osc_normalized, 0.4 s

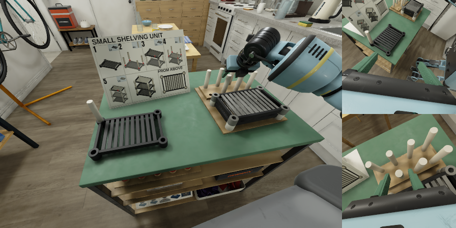R 653 -442 129, 57 -18 -80, -31 -95 0, 49. L 399 274 269, 22 -72 -66, -96 -29 -1, 110. Base. Head -17 46. Camera 214 -24 436, 66 -20 -72, -29 -96 0

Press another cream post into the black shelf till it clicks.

[0.097, -0.032, -0.253, -0.003, -0.009, -0.002, 0.29, 0.000, 0.000, 0.000, 0.000, 0.000, 0.000, -1.00, 0.000, 0.000, 0.000, 0.000, 0.000]
